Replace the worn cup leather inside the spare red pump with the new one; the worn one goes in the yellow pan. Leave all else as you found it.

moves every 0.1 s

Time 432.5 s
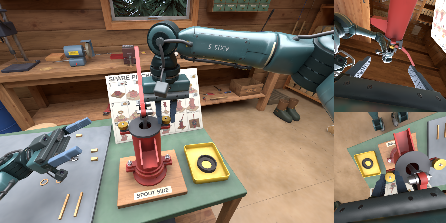C535 R497570335500600500400500493025e569521315 L444571322590459518480500598104e388595238 E489534

R500500500500556500500e500491497
R499500500500557500500
R499500500501557500500
R499500500501557500500
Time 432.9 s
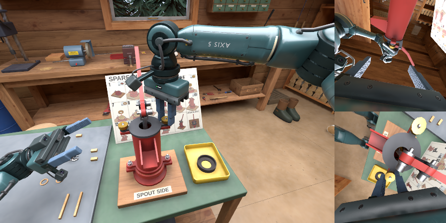C535 R497570335500600500428501570025e569517314 L444571322590459518480500598104e388595238 E489534

R499500500501557501500e500490496
R499500500501557501500
R499500500501556500500
R499500500501556500500
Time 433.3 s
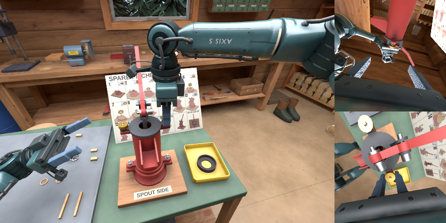C535 R497570335500600500504500600025e569513313 L444570322590459518480500598104e388595238 E489534

R499500500501556500500e498489496
R499500500501557500500
R499500501501557500500
R499500501501557500500e496488494
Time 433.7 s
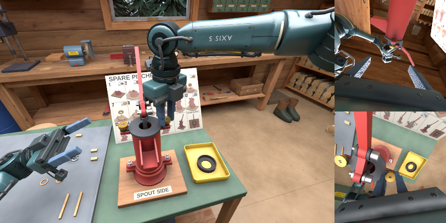C535 R497570334500600499577501564025e568510311 L444571322590459518480500598104e388595238 E489534

R499500501501556500500
R499501501501556500500
R499501501501557500500
R499501500501557499500e494486493
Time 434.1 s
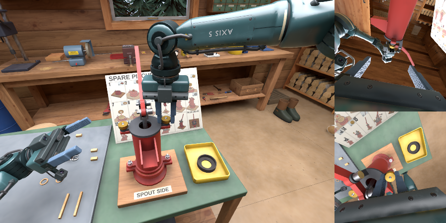C535 R497570335500600500599500486025e567504308 L444570322590459518480500598104e388595238 E489534

R499501500500557500500
R499501500500557500500
R499501500500557500500
R499501500500556500500e491484490
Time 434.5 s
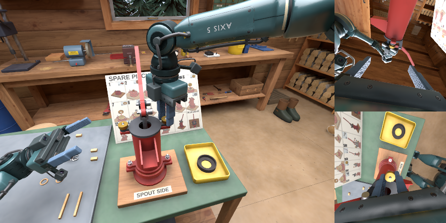C535 R497570335500600500564500423025e564499305 L444570322590459518480500598104e388595238 E489534

R499501500500551500500
R500501500500531499500
R500501500500511500500
hold
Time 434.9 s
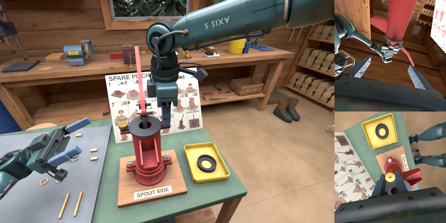C535 R497570335500600500511500401025e562495303 L444570322590459518480500598104e388595238 E489534

hold
R499501500500499500510
R499501500500499500507
hold
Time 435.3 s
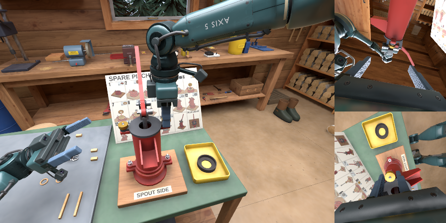C535 R496570335500600500511500401032e562495303 L444570322590459518480500598104e388595238 E489534

hold
R501499500500495500500
R501499500500475500500
R500500500500454500500
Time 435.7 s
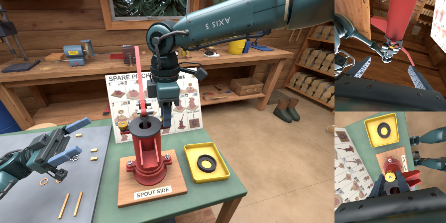C535 R497570335500600500526500404032e563496303 L444570322590459518480500598104e388595238 E489534

R500501500500445500500
R500500500500444500500
R500500500500443500500
R500500500500443500500
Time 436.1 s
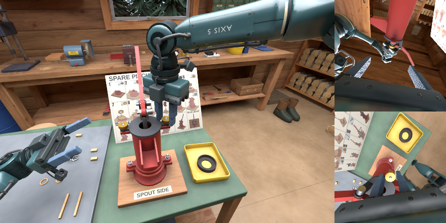C535 R496570335500600500589500454032e566502307 L444570322590459518480500598104e388595238 E489534

R501500500499444500500
R500500501499444500500e503510505
R500500501500443500500
R500500500500443500500
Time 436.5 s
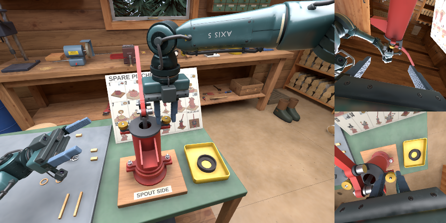C535 R497570335500600500594500535032e567507310 L444570322590459518480500598104e388595237 E489534

R500500500500443500500
R500500500500444500500
R500500500500444500500e501508504
R500500500499444500500
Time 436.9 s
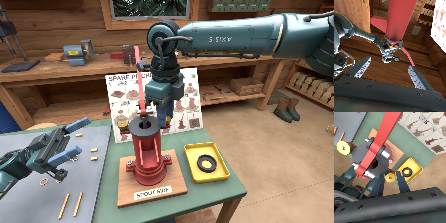C535 R497570335500600500537500593032e569512312 L444570322590459518480500598104e388595237 E489534

R500500500499443500500
R500501500500443500500
R500500500500444500500e501507502
R500500500500444500500
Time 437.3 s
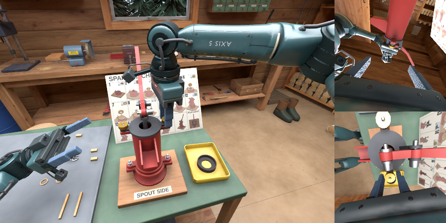C535 R497570335500600500456500590032e569516313 L444571322590459518480500598104e388595237 E489534

R500500500499443500500
R500500500499443499500
R500500501500443499500e500506502
R500500500500444500500
